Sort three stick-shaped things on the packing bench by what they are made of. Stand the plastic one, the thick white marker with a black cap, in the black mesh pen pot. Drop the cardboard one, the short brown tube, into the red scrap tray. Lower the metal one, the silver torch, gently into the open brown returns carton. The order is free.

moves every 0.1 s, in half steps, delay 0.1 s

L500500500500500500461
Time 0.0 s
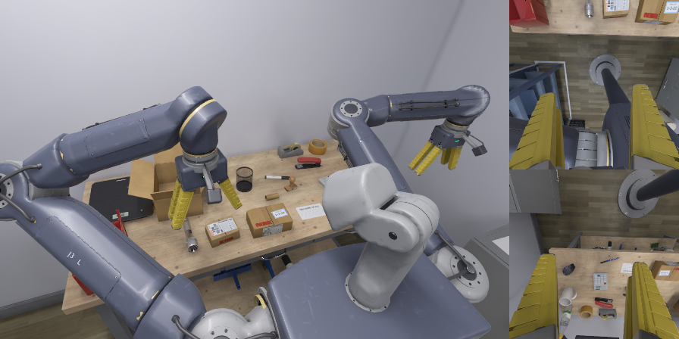C538 R656630430500600500404500472110e571586426 L477613357500600500588500547110e398587345

L492514512502500500500
L481538530504502499500
L471560549506502499500
L467572560508502498500
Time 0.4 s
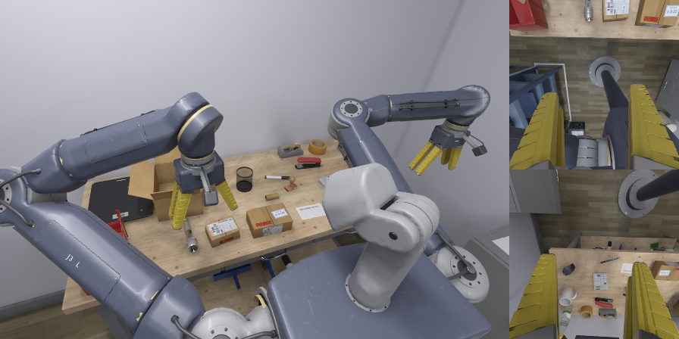C538 R656630430500600500404500473110e571586426 L473620363501600502589499546094e395593343

L464578564510502500500
L462582567510504500500
L460582567510504498500
L460582567512502498500
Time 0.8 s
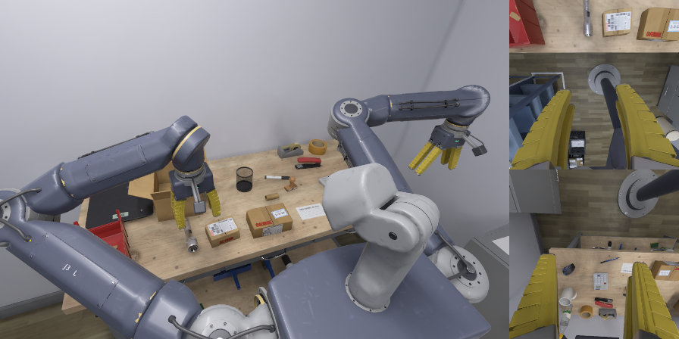C538 R656630430500600500404500473110e571586426 L465637376502600507590495544072e390605339

L460582567512502500500
L463582569512504500500
L464582568510504500500
L462584567510502498500
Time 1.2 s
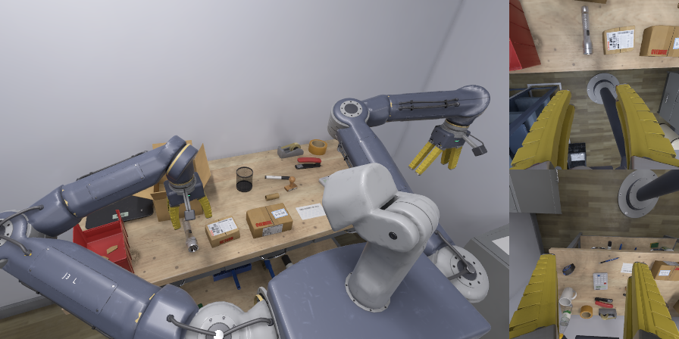C538 R656630430500600500404500473110e571586426 L458654390503599514591491541072e386616335

L464584566512502498500
L462584567512502498500
L464584566512504500500
L466586566510504500500
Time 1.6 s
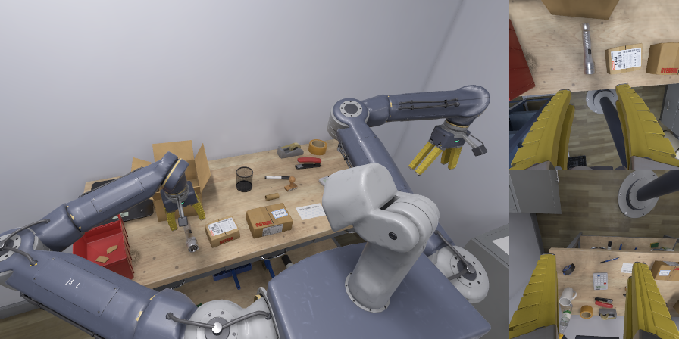C538 R656630430500600500404500473110e571586426 L450672404505598520591487538072e385627333

L468584563510502498500
L471580559510502498500e504554501
L476572552510502498500
L480564545510502500500
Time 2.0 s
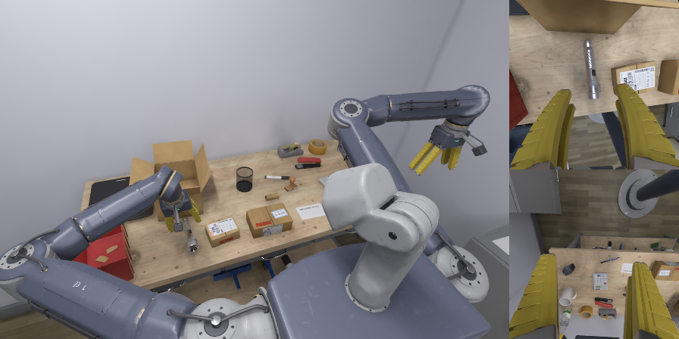C538 R656630430500600500404500473110e571586426 L444689416507597525592484536072e386637334

L487556537
L493550528506500499500
L499534516
L499516506
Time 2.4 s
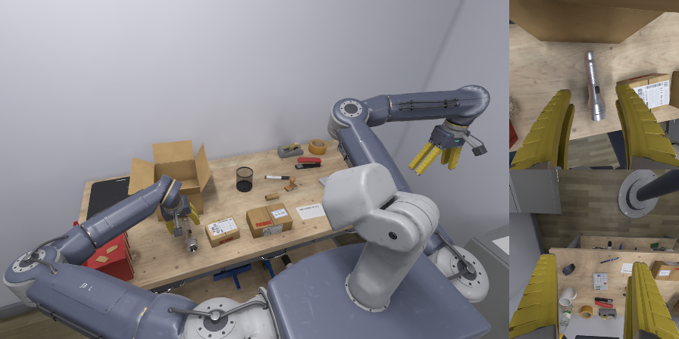C538 R656630430500600500404500473110e571586426 L442699422508596529592482535072e387643335

hold
hold
L500504500502502500471
L503526506
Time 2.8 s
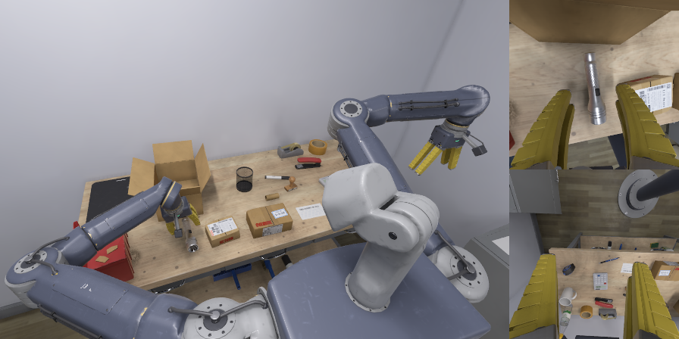C538 R656630430500600500404500473110e571586426 L442700422508595529592482534072e387644335

L505548513500500500500
L505556515
L503552514500498500500
L502540510
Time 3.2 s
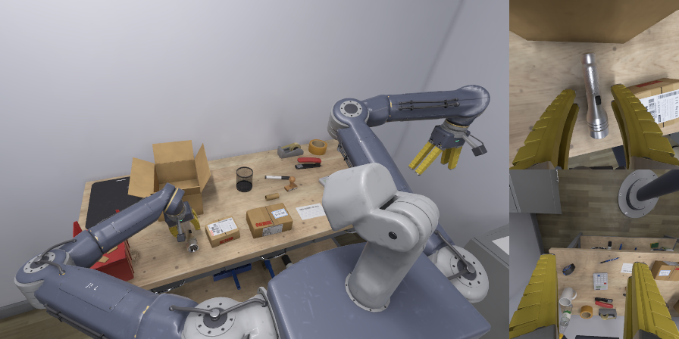C538 R656630430500600500404500473110e571586426 L443710425508595529592482535044e389649337

L502530508
L503514504
hold
L500500500
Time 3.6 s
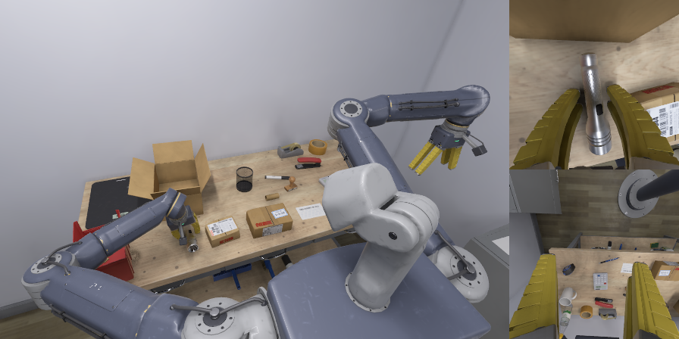C538 R656630430500600500404500473110e571586426 L443714426508595530592482535044e390651338

L500500500500500500474
hold
L500500500
hold
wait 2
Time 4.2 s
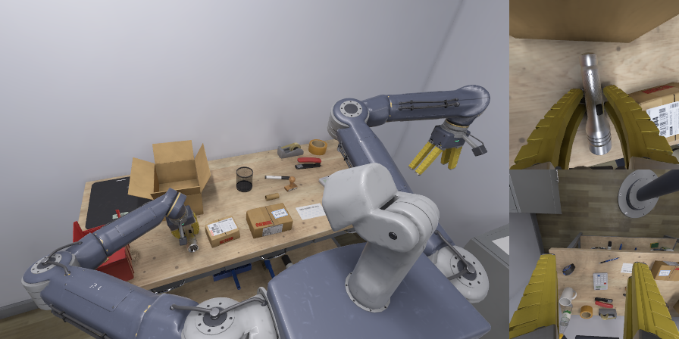C538 R656630430500600500404500473110e571586426 L443714426508595530592482535028e390651338

hold
hold
L500498498
L496474491
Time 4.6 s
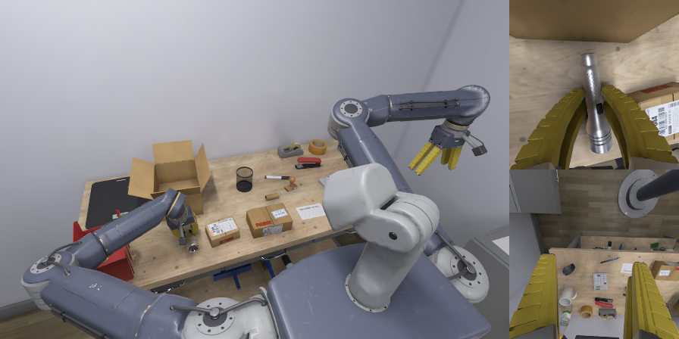C538 R656630430500600500404500473110e571586426 L443714426508595530592482535025e390651337

L495444483500500500490
L495420476
L495416476
L494424479
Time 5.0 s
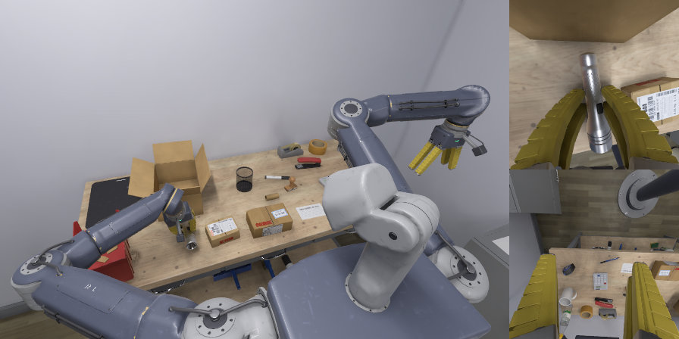C538 R656630430500600500404500473110e571586426 L442702422507595530592482535025e387643334

L494438481
L498462488
hold
hold
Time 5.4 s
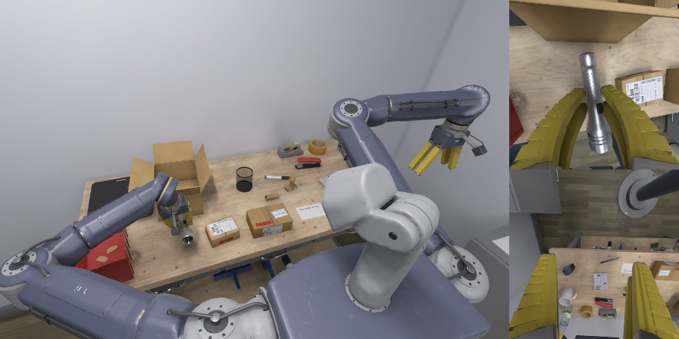C538 R656630430500600500404500473110e571586426 L441691419508595530592482535025e385639332

hold
hold
hold
L500500500498470492500
L500498500494438481500
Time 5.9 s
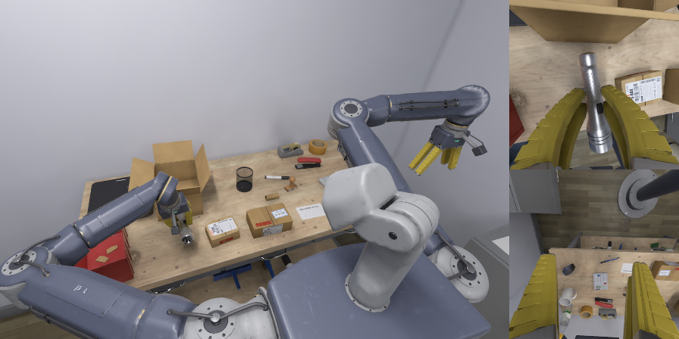C538 R656630430500600500404500473110e571586426 L441692419508595530591481536025e386639332

L500498500493414473500
L500500500492402469500
L500500500492396469500e506536499
L500500500492398469500
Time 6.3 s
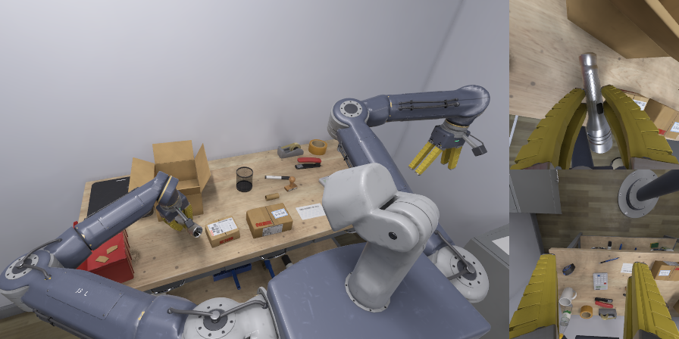C538 R656630430500600500404500473110e571586426 L441692419507595529546471584025e387645332

L500500500492408471500
L500492500495422476500
L498466500496446489500
L498434500494466501500
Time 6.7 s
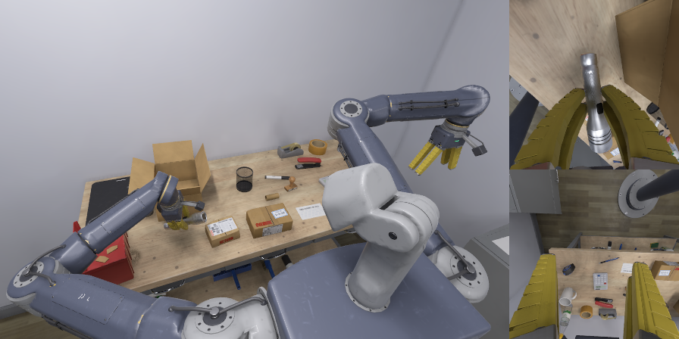C538 R656630430500600500404500473110e571586426 L441690419507595529483472594025e387648333

L497406505491474508500
L496392509489472508500
L493386518489470508500
L489388527489470508500
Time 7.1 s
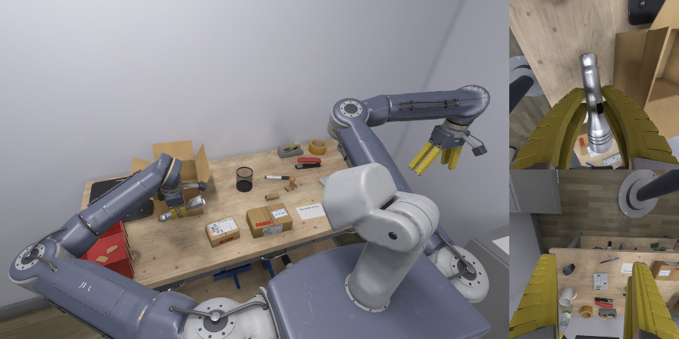C538 R656630430500600500404500473110e571586426 L440671420497597524464476590025e390634343

L482394542487470507500
L475408558487468507500
L464442578487468507500
L459482594489470506500e552448567
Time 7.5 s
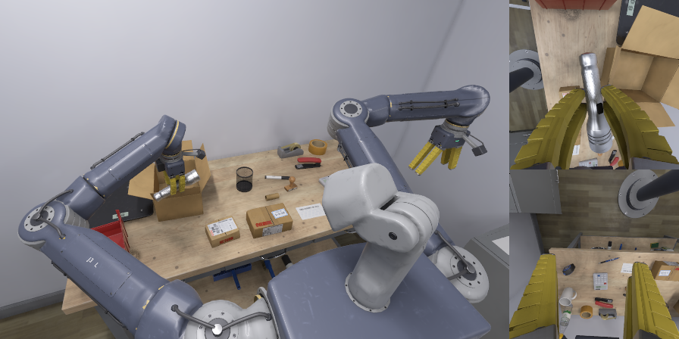C538 R656630430500600500404500473110e571586426 L436651430488598513445482582025e397616356

L458522596489470506500e554466567
L461550591489470506500e556490568
L463572583489470504500
L466584574491470504500
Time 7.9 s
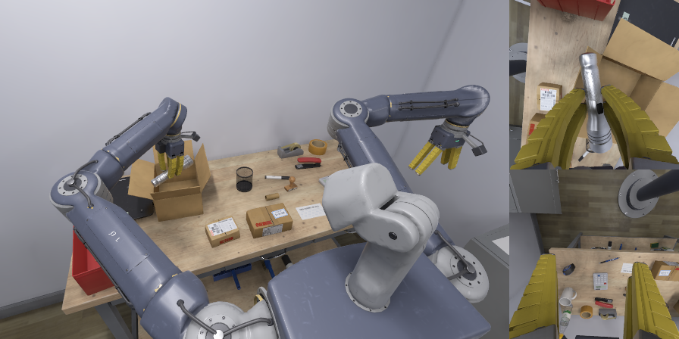C538 R656630430500600500404500473110e571586426 L428656449484599500429488569025e410613371

L470592565491470504500
L475598558488470502500
L481604547488470500500
L485608536490474502500
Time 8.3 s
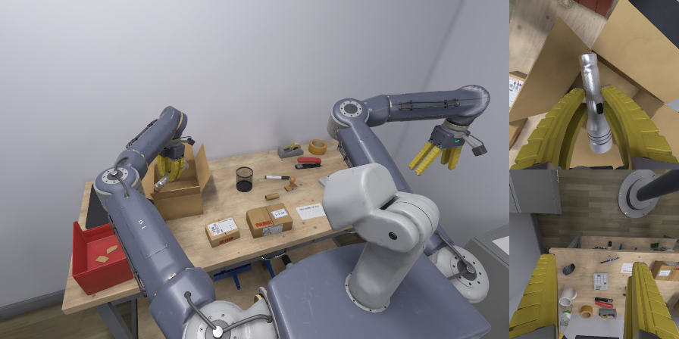C538 R656630430500600500404500473110e571586426 L422675462485598487415494552025e426622386

L490606520494482501500
L496602509
L498594502
L500584500
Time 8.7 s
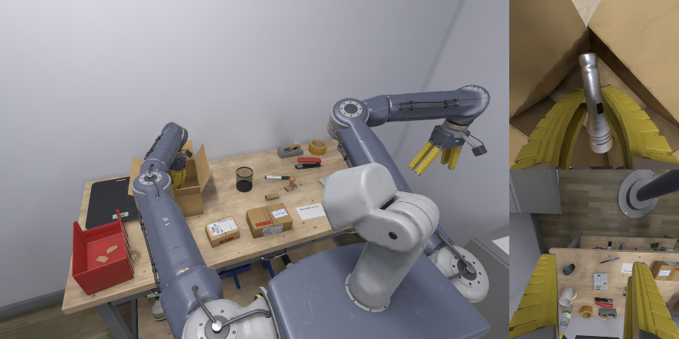C538 R656630430500600500404500472110e571586426 L420696466486597481409495542025e435634392

L500568500
L500556500500500500500
L500540500
L500528500500500500522
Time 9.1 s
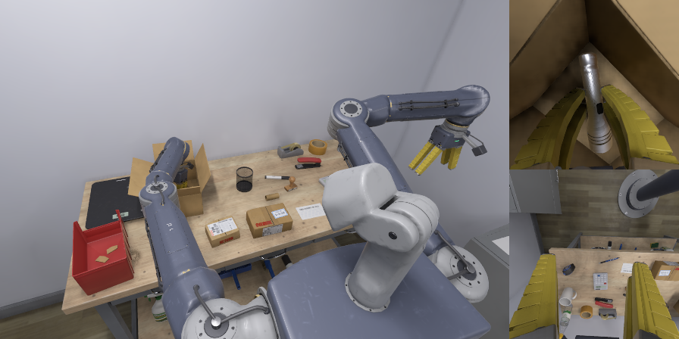C538 R656630430500600500404500473110e571586426 L420710466486597481409496542025e438642393

L500514500
L500506500
hold
hold
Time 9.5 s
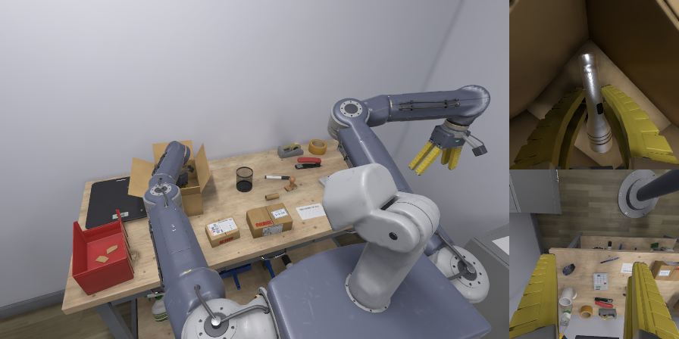C538 R656630430500600500404500473110e571586426 L420712466486597481409495542027e439643393

hold
hold
hold
hold
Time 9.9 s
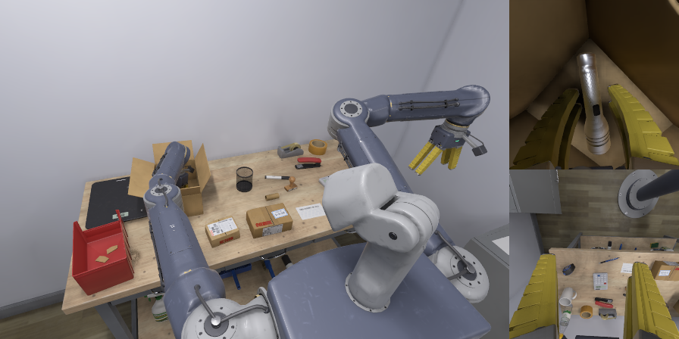C538 R656630430500600500404500473110e571586426 L420713466486597481409495542048e439643393

hold
L500468500
L500432500e476466492
L498402500e472450491
L502392502502504500524
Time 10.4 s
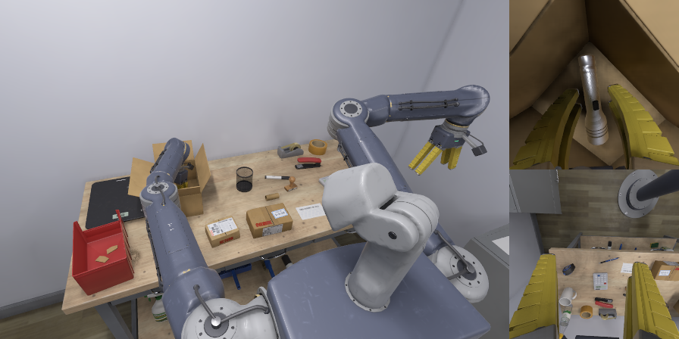C538 R656630430500600500404500473110e571586426 L420704466486597481409495542048e435637391

L509388502504514497500
L521388502503522495500
L536394505505526493500
L555400510505528493500
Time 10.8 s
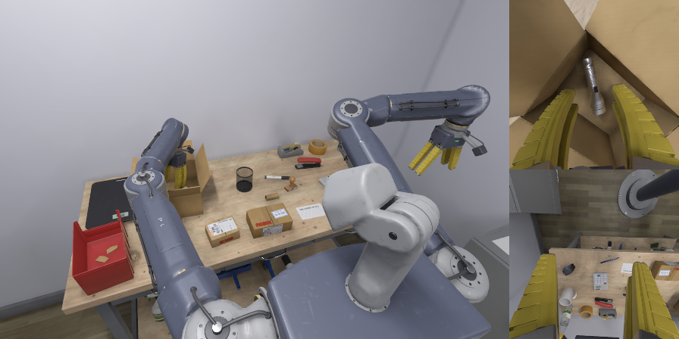C538 R656630430500600500404500473110e571586426 L423680467486598486415495552072e430622389

L569412509505528493500
L584422512505526493500
L594436514505526493500e525468511
L601448515503528493500e532478516
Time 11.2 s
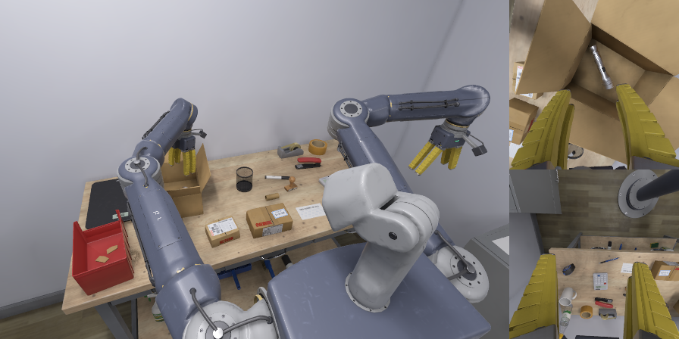C538 R656630430500600500404500473110e571586426 L438662469488599492426497568072e432613389

L607460516503528493500
L611470515503526493500
L615482516502526491500
L613490516504526491500
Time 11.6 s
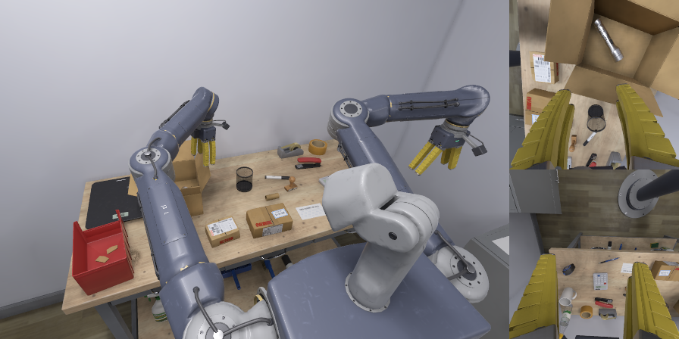C538 R656630430500600500404500473110e571586426 L461654472492600496441498581072e441609394

L613500516504528491500
L615508516502526491500e558516525
L613516516500524492500e565522528
L611526515501520494500
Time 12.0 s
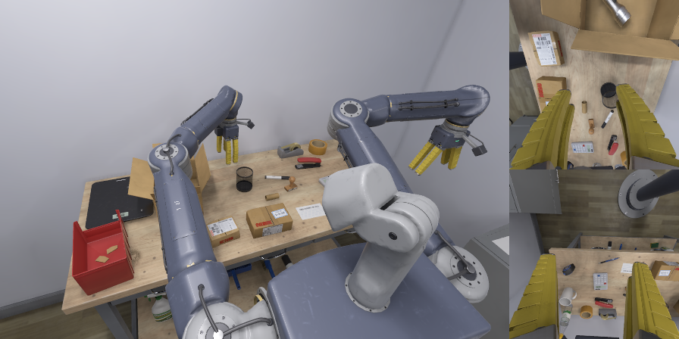C538 R656630430500600500404500473110e571586426 L485655476497600500458499591072e453611399

L607534516501512496500
L607542514
L603554514
L594564514
